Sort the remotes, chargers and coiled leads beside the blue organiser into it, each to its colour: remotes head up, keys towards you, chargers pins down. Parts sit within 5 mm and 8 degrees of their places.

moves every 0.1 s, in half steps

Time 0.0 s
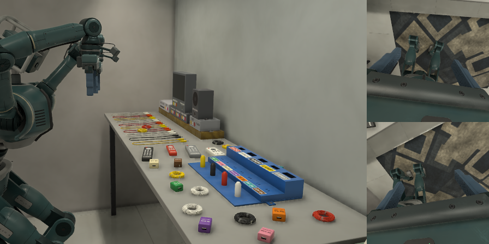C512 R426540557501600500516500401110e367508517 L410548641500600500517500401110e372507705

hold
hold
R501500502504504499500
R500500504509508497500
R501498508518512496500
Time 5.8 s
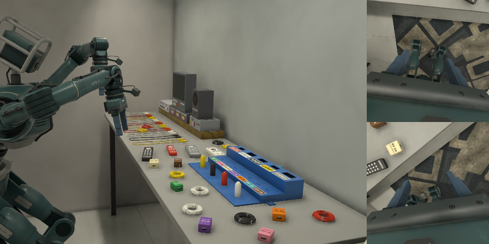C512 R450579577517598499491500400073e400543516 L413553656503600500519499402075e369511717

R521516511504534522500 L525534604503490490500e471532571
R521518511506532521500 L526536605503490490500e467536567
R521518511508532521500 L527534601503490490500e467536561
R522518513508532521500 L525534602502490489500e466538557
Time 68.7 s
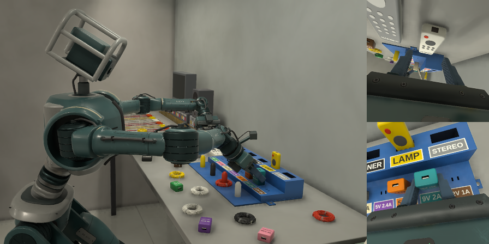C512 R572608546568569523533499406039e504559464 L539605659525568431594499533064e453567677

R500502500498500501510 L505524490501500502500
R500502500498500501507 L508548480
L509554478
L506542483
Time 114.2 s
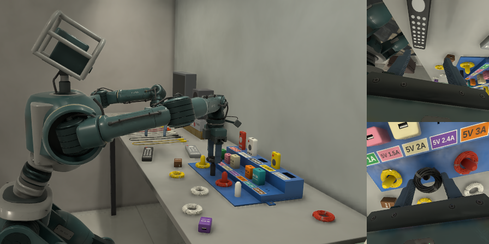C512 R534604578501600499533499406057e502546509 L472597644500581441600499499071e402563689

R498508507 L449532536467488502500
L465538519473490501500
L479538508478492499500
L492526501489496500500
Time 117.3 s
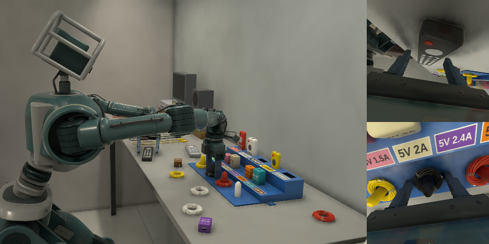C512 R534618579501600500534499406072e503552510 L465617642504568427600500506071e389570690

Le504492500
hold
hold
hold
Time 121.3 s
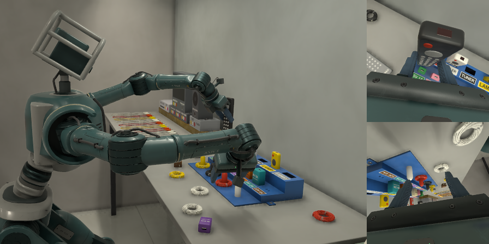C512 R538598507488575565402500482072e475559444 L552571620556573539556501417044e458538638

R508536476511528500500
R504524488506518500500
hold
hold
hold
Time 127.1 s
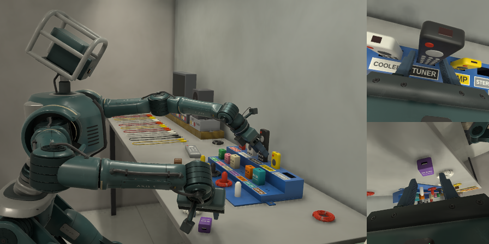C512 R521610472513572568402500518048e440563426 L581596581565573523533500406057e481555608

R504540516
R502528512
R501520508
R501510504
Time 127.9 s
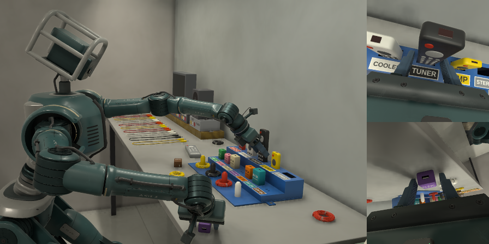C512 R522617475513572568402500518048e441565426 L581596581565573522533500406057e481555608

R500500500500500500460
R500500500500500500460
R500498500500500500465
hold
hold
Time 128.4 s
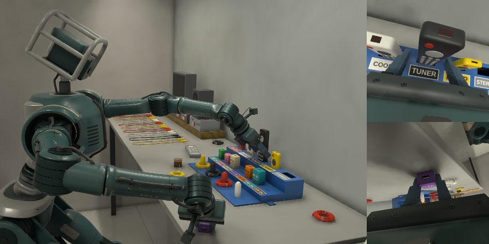C512 R522617475513572568402500518031e441565426 L581596581565573522533500406076e481555608

R500498500 L497496499
R500484500497496499500 L487484494
R498466501494492500500 L474472493
R498452507488482502500 L451468495501498502500
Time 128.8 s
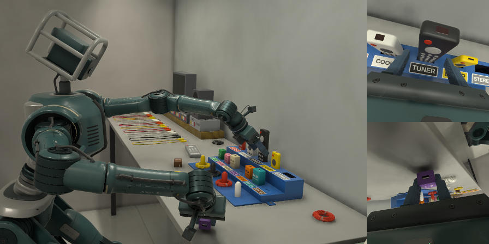C512 R522614475511573567401501516031e441564426 L578593580565572522533500405076e481552611

R499446515482474502500 L431474504500496504500
R503448525477468500500 L417480530498494505500
R505452532475468501500e551466528 L414486562498494505500
R508460540474468499500e555464533 L423494586498494507500
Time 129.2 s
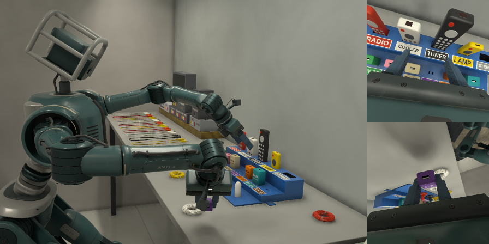C512 R522603479498583556400500495031e450559431 L563588585563574524536500407076e478545628

R512464545476468498500e554466538 L433500597498494507500
R515470546477468496500e553470540 L444504604498494507500
R516472549476468494500e553468545 L451506610498492507500
R519476551478468493500 L458508611496492508500
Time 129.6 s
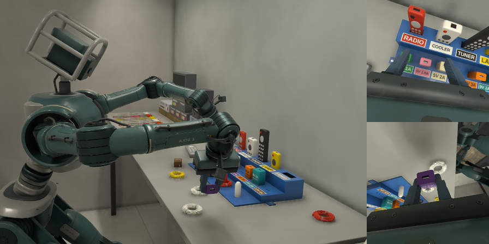C512 R525596489489591539404500472031e461552439 L550589606559577525540500408076e469543649

R519480551478468493500 L462508612496494508500
R521482552478468491500 L469510612498494507500
R522484554478468487500 L471512613498494507500
R524486553480468486500 L475512612498494505500
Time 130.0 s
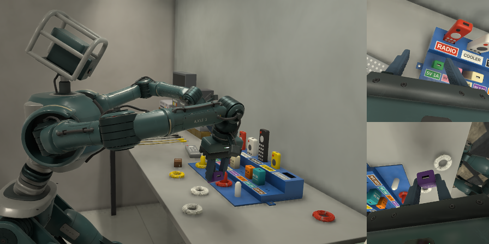C512 R529592500488597521413500451031e471546450 L543591629554580526544500410076e458545665

R524488553480468486500 L478512613498494505500
R525488557480468486500 L483514615498494505500
R525490557482470485500e528474558 L487516614498494505500
R527490556483468483500 L489518615498492505500
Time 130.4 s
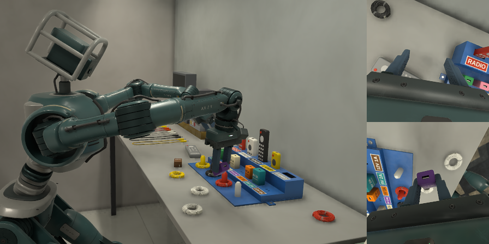C512 R535590512495600505427500432031e478542462 L539593653550582527547500412076e447549676

R528492558485468482500 L493518613496492506500
R530494559484468480500 L497520614496494506500
R530496559486470480500 L503520612498494505500
R528496560486468480500 L509524612498494505500
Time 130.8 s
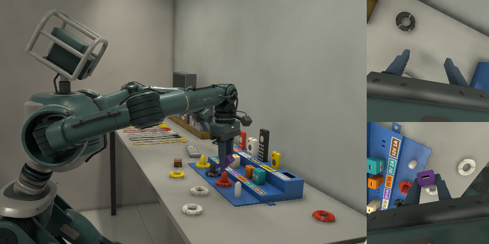C512 R540588524509599494444500417031e482539474 L538598677545585527551500414076e440553681

R528498560488468479500 L516526607498494505500e511508496
R530498564490468478500 L525530602498494505500e527506486
R530500564492470477500e508492546 L534528587499494503500
R531502565492468477500e506492545 L542526563499496503500
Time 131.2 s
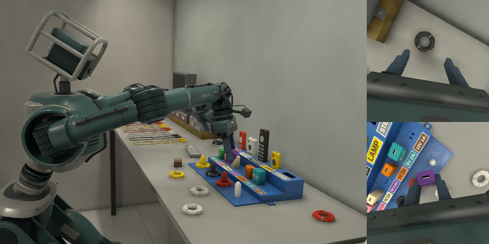C512 R546588537526596490465500406031e484538484 L542604699540587527555500417076e445555678

R530504564494468477500 L541522540499498503500
R530504564495468476500 L528512517
R531506565495468476500
R529510566497470475500 L501500497
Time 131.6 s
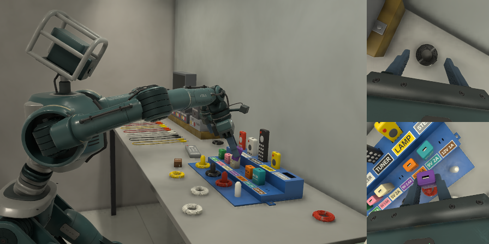C512 R553589551543590494488499401031e486538492 L548607704539588526556500417076e453557673

R529512566499470475500
R526518565502468476500e506510521
R524522564502468476500
R521530558502468476500
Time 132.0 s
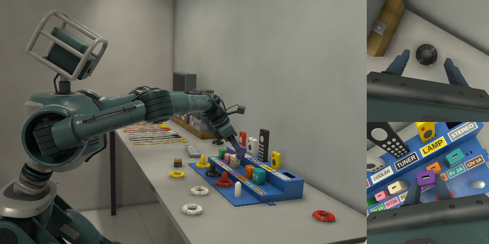C512 R558593565558581506510500401031e487541497 L548607704539588527556500417076e453557673

R520536554504468475500
R517542541504472477500
R510544526506476481500
R505528513505486490500
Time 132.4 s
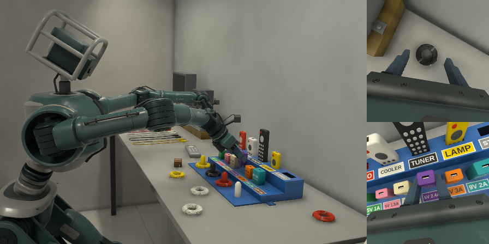C512 R561601574568571521531499405031e489547497 L548607704539588527556500417076e453557673

R501510504
R500498500500500500500
hold
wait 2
R500502500
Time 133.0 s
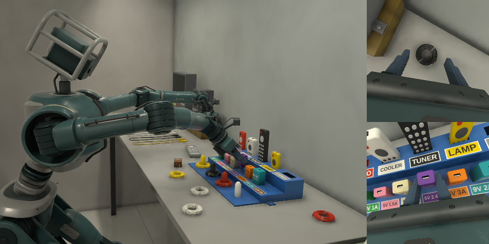C512 R561602574568570523533500406031e489548496 L548607704539588527556500417076e453557673

R500508500499500503500
R500512500
R500514500499500503500
R498512501
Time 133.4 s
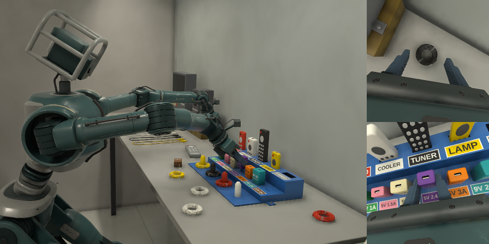C512 R561604574567571523533499406031e489549497 L548607704539588527556500417076e453557673

R498512501
R500512500
R500512500e499498503
R500512500
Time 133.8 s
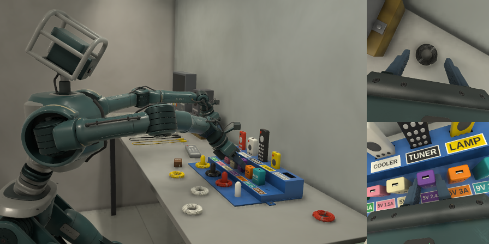C512 R561607574567571523533499406031e489550497 L548607704539588527556500417076e453557673

R500510500
R500510500
hold
R500502500
hold
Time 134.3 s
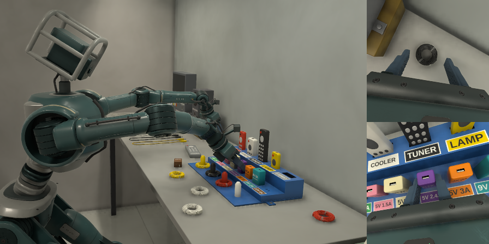C512 R561608574567571523533499406031e489550498 L548607704539588527556500417076e453557673

hold
R500502500500500500511 L506522504500498500500
L509542507
L511548507
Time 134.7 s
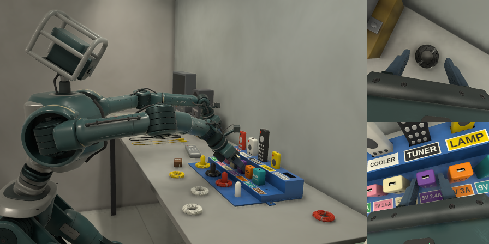C512 R561609575567571523533499406042e489551497 L549612705539588527557500418076e454559672

L508538505
L506528504
L504520505
L503510501
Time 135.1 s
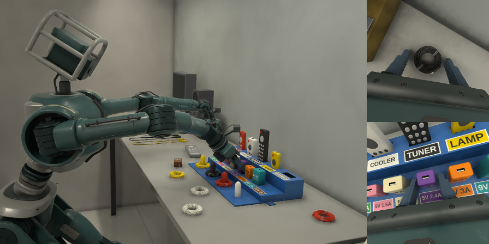C512 R561609574567571523533499406042e489551497 L550618706539588527557500418076e457563670

hold
hold
hold
L500500500500500500460
L500500500500500500460
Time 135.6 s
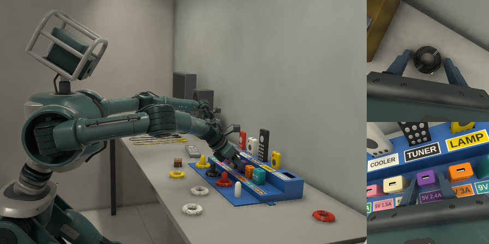C512 R561609575567571523533499406042e489551498 L550618706539588527557500417069e457563670

L500500500500500500460
L500500500500500500460
L500500500500500500460
L500500500500500500490
R492492496 L500490500500500500490
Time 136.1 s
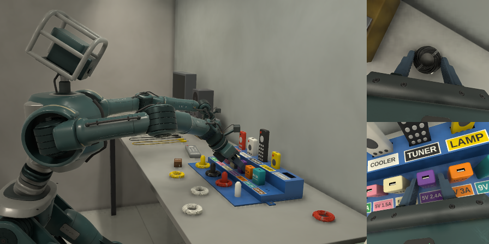C512 R561609575567571523533499406042e489551498 L550618706539588527557500417056e457563670

R480478492 L499470498500502500490
R465464481500500504500 L497450486
R453462464496500512500 L494440466500504500500
R442466442492500520500 L490438440500504500500
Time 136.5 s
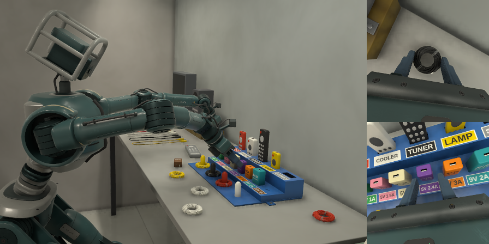C512 R555603570564573522533499406042e488546491 L550609702539588526555500417056e455559672

R435476422493500526500e477464427 L488442415500506500500
R433484405491500529500e472470419 L486452399500506500500
R435490398490500529500e470480417 L487460390500506500500
R436496396490498531500e466486419 L486468388500506500500
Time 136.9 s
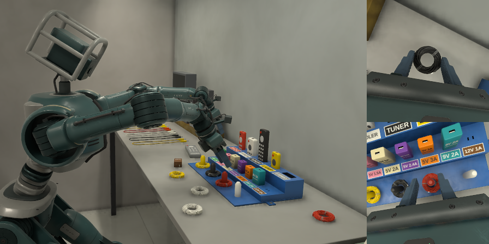C512 R542599552550585517533499405042e483540475 L547599683541588525552500414056e450552674

R435498394490498531500e464494420 L485474384498508501500
R437504393490500531500e462500427 L486480386499506503500
R440506394488500532500 L486482386499506503500
R439510392488500532500 L485484384500506500500
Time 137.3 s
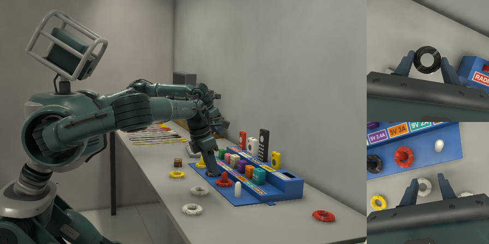C512 R529599530530595510533499406042e475539459 L545594658542588523548500412056e452549672

R439514392490500529500 L485488384500508500500e523478475
R442520396490500529500 L486492381500508500500
R449526402489500528500 L484494382500506500500
R459534423492500524500 L485496384498506501500
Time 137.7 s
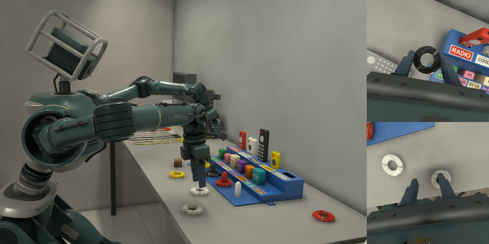C512 R518602508511599503533499406042e466543446 L542592634543588521544500410056e457545666

R472538446494500519500 L485498384498506501500
R484532469496500512500e495506493 L486502381500506500500
R493516488496500506500 L487506383500508500500
L485510384500508500500
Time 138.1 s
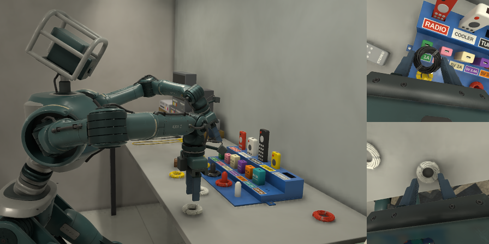C512 R514608501502600499533499406042e464545444 L539592609544588519539500408056e465542655

L484516387498506501500
L486522388498506501500e536496429
L489528400500506500500
L490534421500506500500
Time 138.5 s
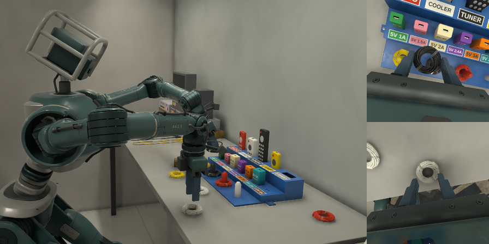C512 R514608501501600499533499406042e464545444 L536596586545588517535500406056e473542641

L493542445
L496536472
L498518490500502500500
L499504498
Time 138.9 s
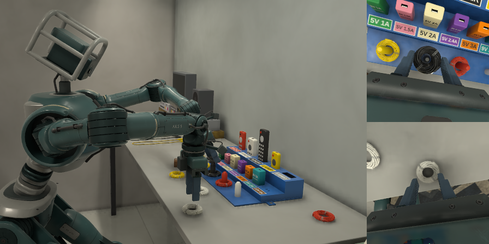C512 R514608501501600499533499406042e464545444 L535603579545588516533500406056e476544636

hold
hold
L502512499500500500507
L502526499
L502538499
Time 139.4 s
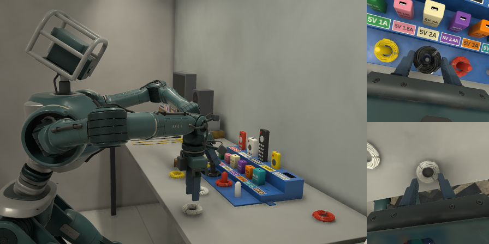C512 R514608501501600499533499406042e464545444 L536605579545588516533500406057e476546636

L500540500
L498534501
L500524500
hold
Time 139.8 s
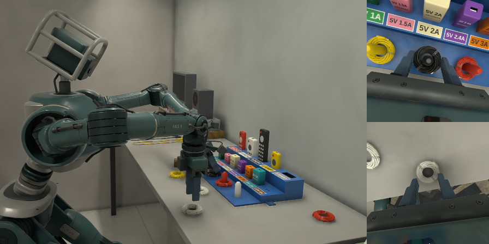C512 R514608501501600499533499406042e464545444 L536612579545588516533500406057e477549635

hold
L500500500
hold
R500502500500500500534 L500500500500500500515
R500508500
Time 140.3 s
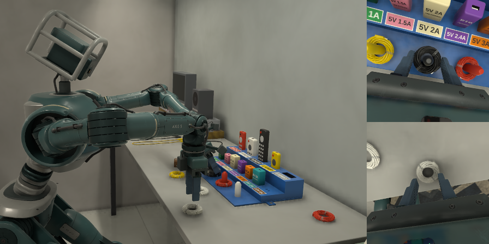C512 R514608501501600499533499406047e464545444 L536613578545588516533500406059e477549635

R500516500
R500520500
R500520500
R500520500
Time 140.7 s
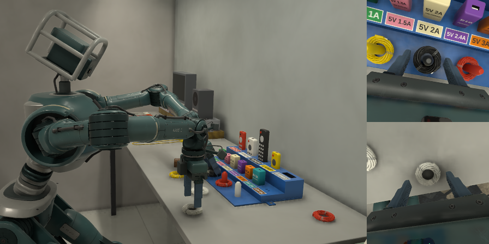C512 R514612501501600499533499406076e465546444 L536613578545588516533500406072e477549635

R500520500
R500520500
R500520500
R500520500
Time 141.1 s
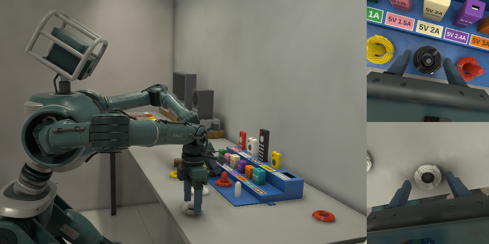C512 R514616501501600499533499406076e465548444 L536613578545588516533500406072e477549635

R500520500
R500514500
hold
R500500500
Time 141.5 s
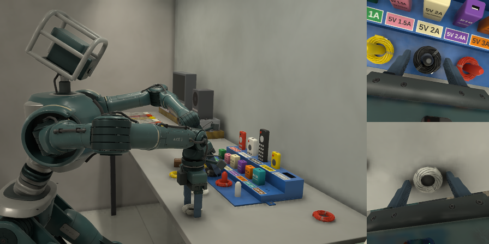C512 R514619501501600499533499406076e466549444 L536613578545588516533500406072e477549635

hold
R500500500500500500460
R500500500500500500460
R500500500500500500460
R500500500500500500460
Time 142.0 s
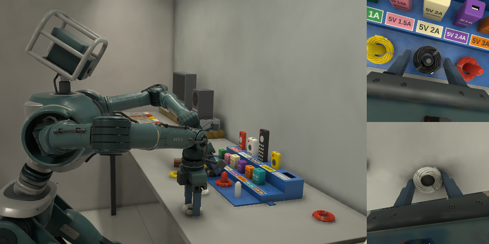C512 R514619501501600499533499406058e466549444 L536613578545588516533500406072e477549635

R500500500500500500460
R500500500500500500490
R500496500500500500490 L500498500
R500484500500500500490 L500484500
R503466503 L498466501
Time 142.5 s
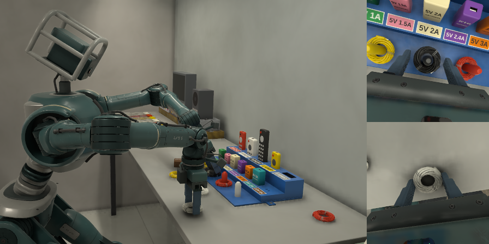C512 R514617501501600499533499406057e466549444 L536611578545588516533500406072e477549635

R517452511 L485452499496500508500
R532446522e519472529 L469450497494500517500
R550448537 L441458496493500526500
R564450547 L416472497490500531500
